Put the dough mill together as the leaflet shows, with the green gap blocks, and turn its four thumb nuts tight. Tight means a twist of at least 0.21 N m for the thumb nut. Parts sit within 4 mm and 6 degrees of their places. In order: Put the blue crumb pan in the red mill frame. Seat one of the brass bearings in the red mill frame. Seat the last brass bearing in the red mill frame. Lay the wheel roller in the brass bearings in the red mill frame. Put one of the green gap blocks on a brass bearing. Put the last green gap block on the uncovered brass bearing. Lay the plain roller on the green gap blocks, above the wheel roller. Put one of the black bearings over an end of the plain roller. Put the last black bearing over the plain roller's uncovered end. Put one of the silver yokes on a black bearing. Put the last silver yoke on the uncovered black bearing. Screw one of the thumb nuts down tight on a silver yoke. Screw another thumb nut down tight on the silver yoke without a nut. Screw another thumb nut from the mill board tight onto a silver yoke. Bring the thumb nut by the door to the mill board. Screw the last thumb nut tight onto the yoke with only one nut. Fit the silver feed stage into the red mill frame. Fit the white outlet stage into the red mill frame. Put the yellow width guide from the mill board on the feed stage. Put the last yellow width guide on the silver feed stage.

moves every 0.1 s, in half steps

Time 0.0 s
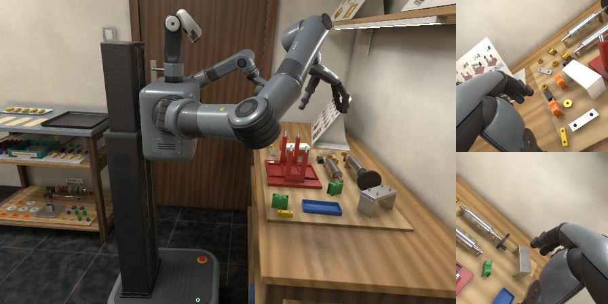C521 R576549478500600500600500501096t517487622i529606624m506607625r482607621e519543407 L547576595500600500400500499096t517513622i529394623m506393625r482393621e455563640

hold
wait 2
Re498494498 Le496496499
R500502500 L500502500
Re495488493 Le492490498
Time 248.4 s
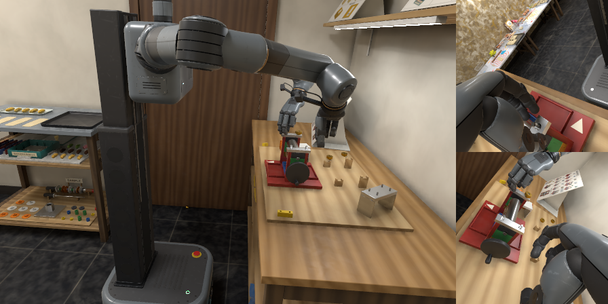C521 R573574461500600500531500595028t518516608i527577609m506544575r487540566e490504404 L563589543500600500554500584030t517476624i526430624m506430624r487460567e514529621

L500500502
hold
hold
L500500500t500493500i500504500m500504500
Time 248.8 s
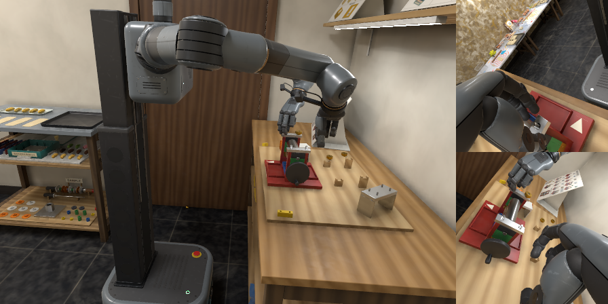C521 R573574461500600500531500595028t518516608i527577609m506544575r487540566e490504404 L563589543500600500554500584029t517476624i526430624m506430624r487460567e514529621

hold
Lm500504500
Lt500495500i500504500m500505500
Lt500495500
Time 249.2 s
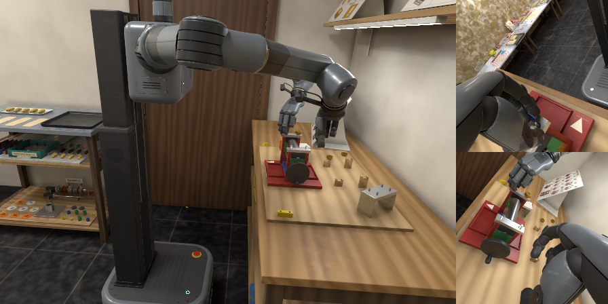C521 R573574461500600500531500595028t518516608i527577609m506544575r487540566e490504404 L563590543500600500554500584016t517468624i525435624m506436624r487460567e514529621

Lt500495500i500504500m500505500
Lt500495500i500504500m500505500
Lt500495500i500504500m500505500
Lt500495500i500504500m500505500
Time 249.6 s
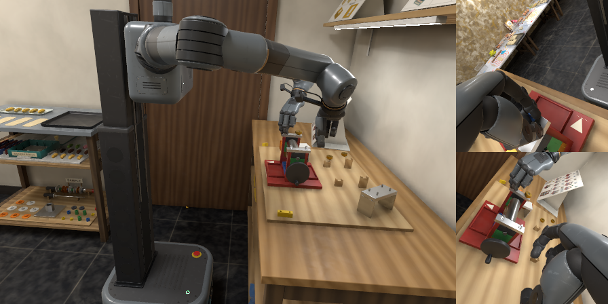C521 R573574461500600500531500595028t518516608i527577609m506544575r487540566e490504404 L563590543500600500554500584005t517463624i525440624m506442624r487460567e514529621

Lt500495500i500504500m500505500
Lt500500499i500504500m500505500
Lt500501499i500504500m500505500
L498500498500512500500i500504500m500500499
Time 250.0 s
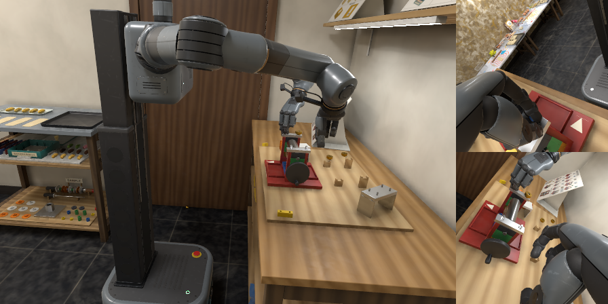C521 R573574461500600500531500595028t518516608i527577609m506544575r487540566e490504404 L563590543500600500555500583001t517463624i524445625m506447625r487460567e514529621

L498500500500532500500i500505500m500499500
L500500500500546500500t501493498i500502499m500504498r500500499
L500500500500552500500t502483494i500506497m500509496r500500497
L500500498500540500500t502480493i500506496m500511495
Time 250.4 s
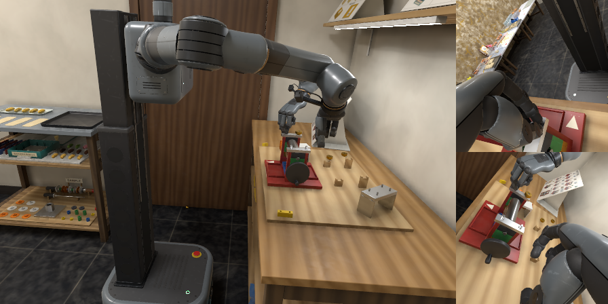C521 R573574461500600500531500595028t518516608i527577609m506544575r487540566e490504404 L563590544500600499579500561000t517461623i524448623m506448624r487460565e519530615

L498498498500520500500t503478491i499507496m500511495r500500497
L497498497t503477490i499508497m500510495r500500497
Lt503476488i499508496m500507495r500500497
Lt504474486i499509496m500505497r500500497
